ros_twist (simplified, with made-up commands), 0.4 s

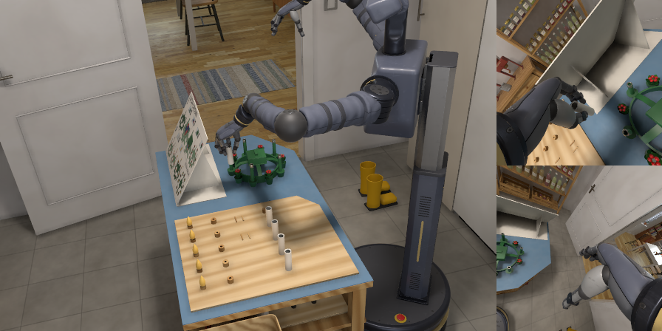R 481 -166 481, 0 0 -100, 100 0 0, 96, tips 15 -12 123, 21 106 124, 4 106 125, -13 107 122, -28 104 102. L 574 278 186, -1 1 -100, -96 -27 0, 14, tips 16 -32 124, 24 -60 125, 6 -62 125, -10 -43 56, -22 -42 51. Base. Camera -154 1746 1161, 35 -77 -54, -93 -36 -8

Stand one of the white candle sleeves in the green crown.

right_twist: {linear: {x: 0.000, y: 0.000, z: 0.000}, angular: {x: 0.00, y: 0.00, z: 0.00}}
right_gripper: {position: 0.096}
right_thumb: {thumb_x: 0.000, thumb_y: 0.000, thumb_z: 0.000}
right_index: {index_x: 0.000, index_y: 0.000, index_z: 0.000}
right_middle: {middle_x: 0.000, middle_y: 0.000, middle_z: 0.000}
right_ring: {ring_x: 0.000, ring_y: 0.000, ring_z: 0.000}
right_little: {little_x: 0.000, little_y: 0.000, little_z: 0.000}
left_twist: {linear: {x: 0.108, y: -0.204, z: -0.003}, angular: {x: 0.00, y: -0.02, z: -0.61}}
left_gripper: {position: 0.000}
left_thumb: {thumb_x: 0.000, thumb_y: 0.000, thumb_z: 0.000}
left_index: {index_x: 0.000, index_y: 0.000, index_z: 0.000}
left_middle: {middle_x: 0.000, middle_y: 0.000, middle_z: 0.000}
left_ring: {ring_x: 0.000, ring_y: 0.000, ring_z: 0.000}
left_little: {little_x: 0.000, little_y: 0.000, little_z: 0.000}
cmd_vel: {linear: {x: 0.000, y: 0.000}, angular: {z: 0.000}}
